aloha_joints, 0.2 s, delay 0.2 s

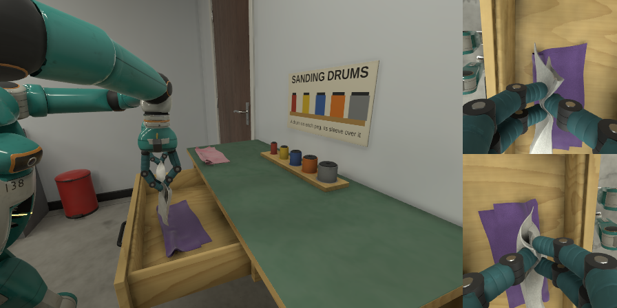R joints 109 54 -88 98 -75 81 64, 472 -118 939, -8 0 -100, -100 0 8, 0, tips 0 -11 145, 12 2 145, -12 1 147. L joints 91 50 -62 98 -89 97 68, 472 112 939, -7 -1 -100, 100 0 -7, 0, tips 0 13 145, 12 -1 145, -12 0 146. Torso joints 452. Base. Camera 479 -662 1160, 31 91 -28, 94 -34 -5
[1.587, 0.865, -1.087, 1.712, -1.554, 1.696, 1.182, 0.00, 0.000, 0.013, 0.145, 0.012, -0.001, 0.145, -0.012, 0.000, 0.146, 1.900, 0.946, -1.541, 1.711, -1.313, 1.406, 1.124, 0.00, 0.000, -0.011, 0.145, 0.012, 0.002, 0.145, -0.012, 0.001, 0.147, 0.452, 0.000, 0.000, 0.000]

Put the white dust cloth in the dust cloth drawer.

[1.528, 0.872, -1.109, 1.781, -1.579, 1.662, 1.224, 0.00, 0.000, -0.002, 0.138, 0.012, 0.007, 0.141, -0.012, 0.010, 0.140, 1.851, 0.951, -1.561, 1.784, -1.348, 1.358, 1.177, 0.00, 0.000, 0.005, 0.137, 0.012, -0.008, 0.140, -0.012, -0.012, 0.141, 0.452, 0.000, 0.000, 0.000]
